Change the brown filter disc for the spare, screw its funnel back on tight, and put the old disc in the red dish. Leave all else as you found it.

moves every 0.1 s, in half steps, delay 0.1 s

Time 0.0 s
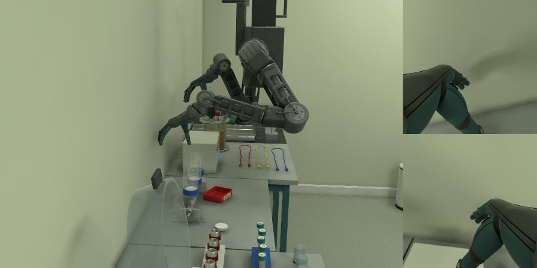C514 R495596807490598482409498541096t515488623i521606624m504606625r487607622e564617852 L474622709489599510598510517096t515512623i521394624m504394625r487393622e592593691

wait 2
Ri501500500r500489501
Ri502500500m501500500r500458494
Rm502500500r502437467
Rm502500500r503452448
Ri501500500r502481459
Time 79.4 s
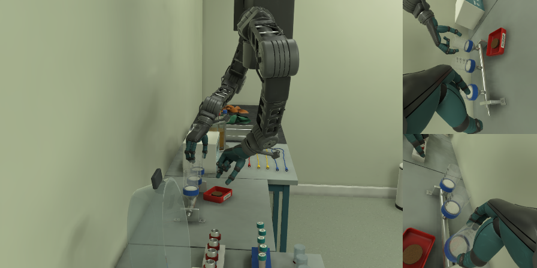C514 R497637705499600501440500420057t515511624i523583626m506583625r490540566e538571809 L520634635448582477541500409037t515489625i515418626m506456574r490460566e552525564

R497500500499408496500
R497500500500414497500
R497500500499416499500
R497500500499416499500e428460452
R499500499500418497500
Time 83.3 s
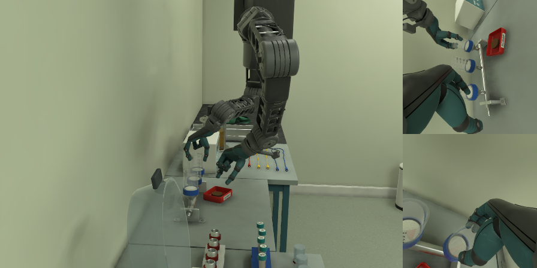C514 R497638706500600499409501542046t514515624i523576625m506576625r490543556e565586775 L520634635448582477541500409037t515489625i515418626m506456574r490460566e552525564

R500500500503576500500
R500500500503546500500t504525495i499487498m500489497
R500500500501520499500
hold
R499500501500500500500t503524496i499488498
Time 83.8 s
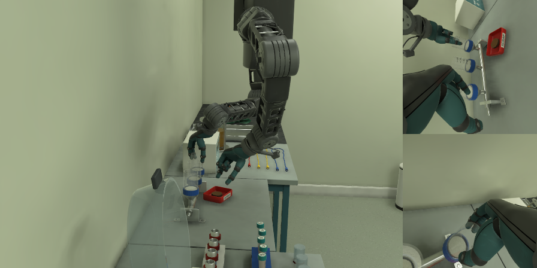C514 R497638706500600500444500583046t514514624i524576625m506575625r490543556e568586756 L520634635448582477541500409037t515489625i515418626m506456574r490460566e552525564

hold
Rt502519497i499490498m499492498
Rt501507499i499496499m500497499
R497500500500496500500t500499500i500501500m500501500
R499500499500484500500t500497500i500503500m500503500e494504522
R500500500500466500500t500496500i500505500m500505500
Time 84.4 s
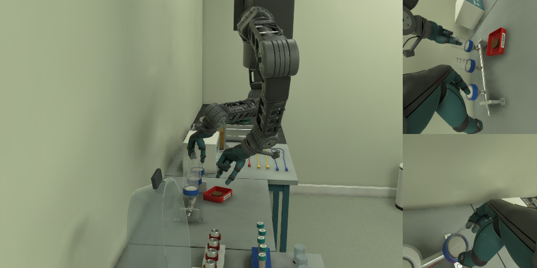C514 R497638706500600500444500583049t514513624i524577625m506576625r490543556e568586757 L520634635448582477541500409037t515489625i515418626m506456574r490460566e552525564

R500500500500440500500i500506500m500507500r500498504
R503502500500416500500t501499500i500504500m500504500r500497506
R503500500500402500500t501501500r500498507e473492615
R501500499499400499500r500499505
R500500497497400500500r500500504
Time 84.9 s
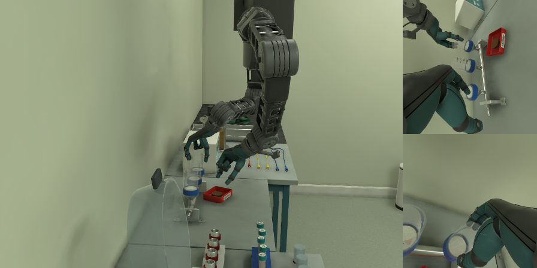C514 R497638706500600501407500537058t515510624i524583625m506583625r490540562e565586777 L520634635448582477541500409037t515489625i515418626m506456574r490460566e552525564

R501500499497400500500e439468608
R500500500499400499500t500501500
R499500501499400499500
R501500499497398500500e404444573
R501500499497398500500
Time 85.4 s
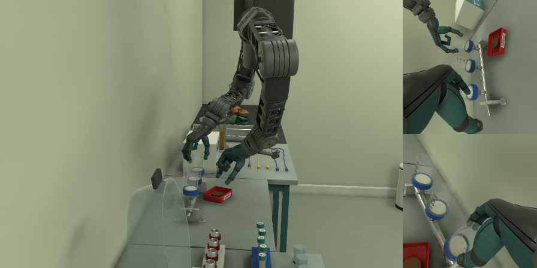C514 R497638705500600501414500448057t515511624i524583625m506583625r490540566e549577803 L520634635448582477541500409037t515489625i515418626m506456574r490460566e552525564

R497500500499402499500
R499500499499404496500
R499500499499410496500
R496498498499416499500
R499498499499418499500
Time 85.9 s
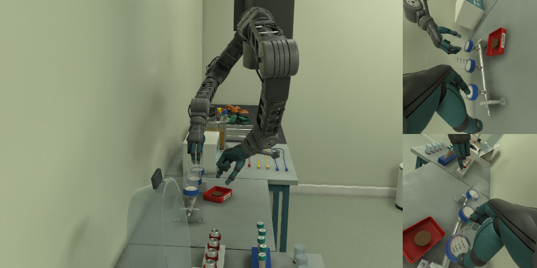C514 R497638705500600500486500401057t515511624i524583625m506583625r490540566e518560811 L520634635448582477541500409037t515489625i515418626m506456574r490460566e552525564

R499500499499420499500
R497500497500420497500
R500500497500422497500
R502498496499426499500
R500498497500452500500
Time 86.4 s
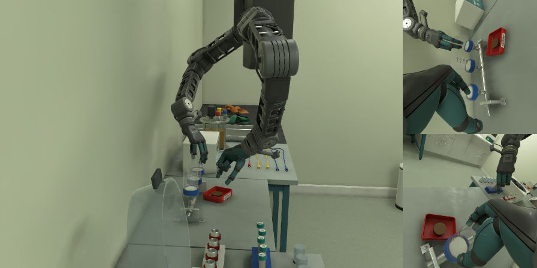C514 R497638705500600500555500417057t515511624i524583625m506583625r490540566e499549800 L520634635448582477541500409037t515489625i515418626m506456574r490460566e552525564

R500498497500480500500
hold
hold
R500500500500502500500i500496500m500496500
R500500500500504500500i500495500m500495500
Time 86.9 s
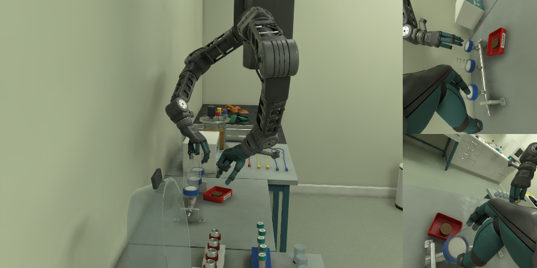C514 R497638704500600500572500431058t515510624i524583625m506583625r490540566e497550795 L520634635448582477541500409037t515489625i515418626m506456574r490460566e552525564

R500500500500514500500i500495500m500495500
R500500500500528500500i500495500m500495500
R500502503501554501500t500504500i500499500m500499500
R501502501500580500500t501516498i499495499m500495498r500500498e545514557
R501500501500588500500t503528495i499489498m500489496r500500497e569532559
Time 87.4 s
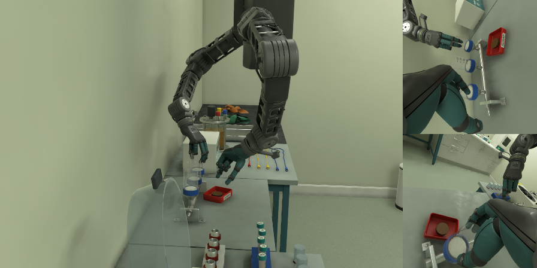C514 R497638704500600500555500417051t514511624i524577625m506576625r490540566e500550800 L520634634448582477541500409037t515489625i515418626m506456574r490460566e552525564

R501500501500586500500t504535492i498484497m499484495r500500497
R501500499500584500500i498484497m499483495r500500497
R503500500500586500500t505536491i498481496m500480495r500500497
R503500500500590500500t505535491m500481495r500500497
R503500500501596501500t505533492i499483497m500482495r500501497
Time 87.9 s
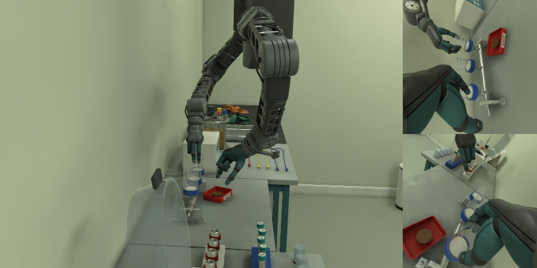C514 R497638705501600500480500402046t513514624i523576625m506576625r490540561e520561811 L520634635448582477541500409037t515489625i515418626m506456574r490460566e552525564

R501502501501600501500t505529493i499485497m500485495r500501497
R501502501501604501500t505525495i499488497m500487496
R503502503501604501500t504521496i498490498m500489497r500501498
R503500503503604500500t503518497i498491498m499490497e592552414
R501500501503604500500t503517497m499489497r500501499
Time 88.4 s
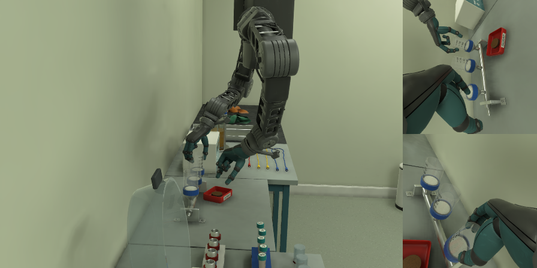C514 R496638705500600499411500455047t514514624i524576625m507576625r490542557e552578801 L520634635448582477541500409037t515489625i515418626m506456574r490460566e552525564

R501500501503604500500t502518497i499488498m500488497r500501499
R501500501503602500500t502523496i499487498m500487497e551522384
R500500503503602500500t502527495i499485498m500485496
R500500503501600499500t502528494i498485497
R501500501501590499500i498487497e512500393
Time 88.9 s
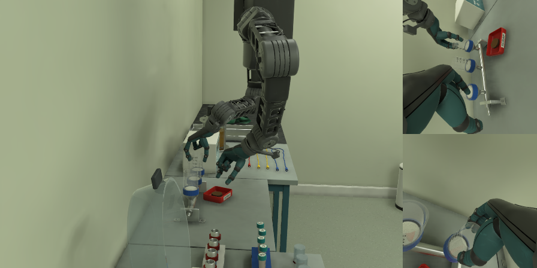C514 R496638706500600499411500545047t515513624i524575625m506575625r490543555e567586773 L520634635448582477541500409037t515489625i515418626m506456574r490460566e552525564

R501500501501572499500t502528494m499487496e493498425
R501500501501540499500t501527495
Rt501526495i499488498
Rm500488496
Rt501525495i499489498m500488497
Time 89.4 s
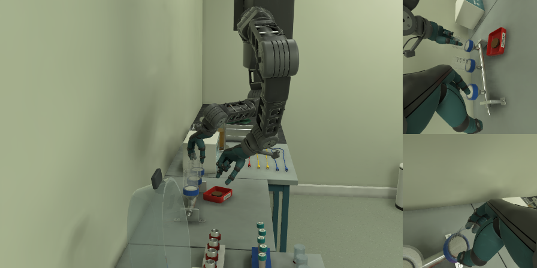C514 R496638706500600500445500583047t515513624i524575625m506575625r490543555e568586756 L520634634448582477541500409037t515489625i515418626m506456574r490460566e552525564

Rt501518498i499492499m500492498
Rt500505500i500498500m500497500
R500500500500494500500t500499500i500501500m500501500
R500500500500480500500t500497500i500503500m500503500
R500500500500462500500t500496500i500506500m500506500r500500501
R501500499500434500500i499506500m500506500r500498505e489504579
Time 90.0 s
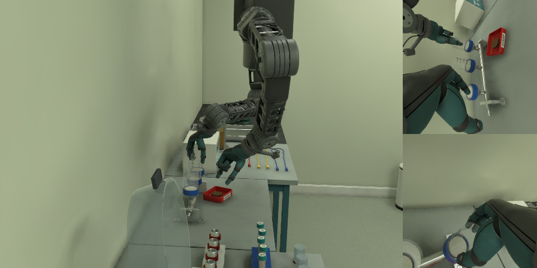C514 R496638706500600500436500577052t515510625i524578625m506578625r490543555e568586758 L520634635448582477541500409037t515489625i515418626m506456574r490460566e552525564

R501500499500412500500t499500500r500497506
R501500501500402500500t500502500r500498507
R501500499497400500500r500499505e462482617
R501500499497398500500r500500504
R500500500497398500500
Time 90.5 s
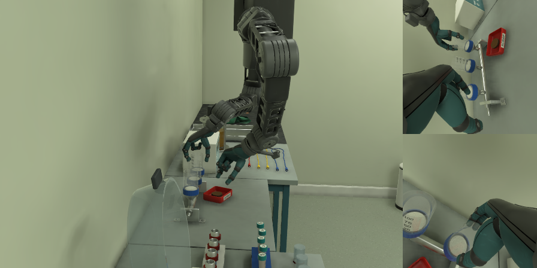C514 R497638705500600500400500506058t515510625i523583625m506583625r490540564e562585784 L520634635448582477541500409037t515489625i515418626m506456574r490460566e552525564

R501500499499400499500e426458596
R500500497499400499500
R499500499499400499500
R501500499497400500500e389436554
R500500500497402500500
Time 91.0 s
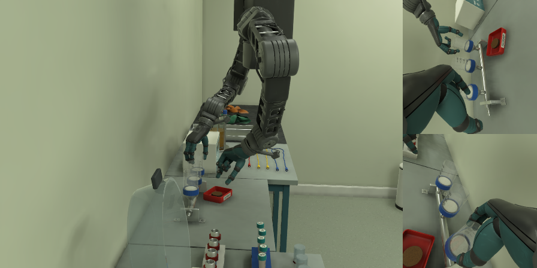C514 R497638705500600501434501424058t515510625i523583625m506583625r490540566e543574807 L520634635448582477541500409037t515489625i515418626m506456574r490460566e552525564

R497500500499406499500
R499498499499412496500
R497498500499418496500
R496498501499420499500
R497500497499420499500e425458452
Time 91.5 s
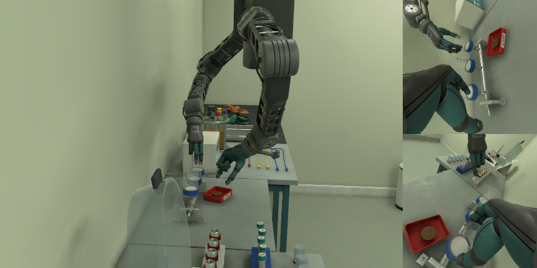C514 R497638705500600500510500400058t515510625i523583625m506583625r490540566e511555809 L520634635448582477541500409037t515489625i515418626m506456574r490460566e552525564

R499500496500420497500
R502498496500422497500
R500498497499428499500
R500498497500454500500
R501500499500482500500
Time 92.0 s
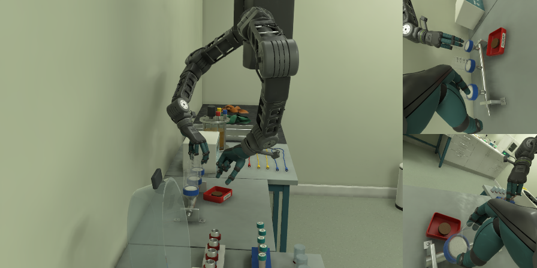C514 R497638704500600500570500429058t515510625i523583625m506583625r490540566e498550797 L520634635448582477541500409037t515489625i515418626m506456574r490460566e552525564

R500500500
Rt499501500
Rt499505500i500495500m500495500
R500500500500502500500t500512500i500488500m500488500
Rt500499500i500488500m500488500
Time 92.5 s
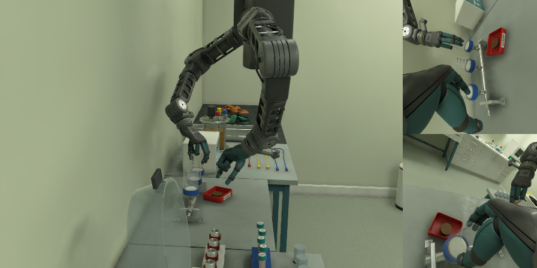C514 R497638704500600500572500431053t515512625i523580626m506580626r490540566e497550795 L520634635448582477541500409037t515489625i515418626m506456574r490460566e552525564

R501500499500504500500t500506499i500500499m500500499
R500500500500506500500t501521496i499496498m500497497r500500498
R500500503500514500500t503536492i499491498m500491496r500500497
R501500499500524500500t504535492i499486498m500487496
R503500497500548500500t504536490i498481496m500482495r500500497e514494533
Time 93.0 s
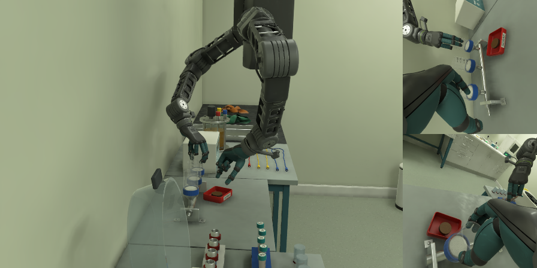C514 R497638705500600500566500425046t514516624i524577625m506577625r490540563e498550796 L520634635448582477541500409037t515489625i515418626m506456574r490460566e552525564

R504500499500572500500r500500497e528500548
R503500500500582500500t504537489e543512553
R503500500500582500500t505537489r500501497
R504500499500580500500
R504500499500582500500
